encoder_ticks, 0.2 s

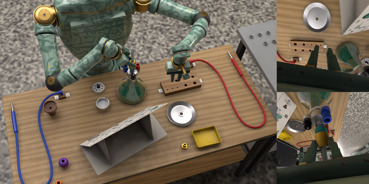R joints 73 9 -68 122 97 -97 -141, 324 119 280, -2 61 -79, -100 -5 -1, 32. L joints 81 60 -64 111 131 -128 -95, 462 304 252, 0 0 -100, -18 -98 0, 22. Torso joints 287. Base. Camera 1387 -223 1719, -51 19 -84, 30 95 3
2877,2155,1279,3439,3153,948,441,32,2971,2726,1316,3314,3534,589,963,22,287,0,0,2048

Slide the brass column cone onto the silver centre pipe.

2876,2153,1276,3437,3153,947,441,44,2972,2726,1317,3314,3535,589,963,22,287,0,0,2048
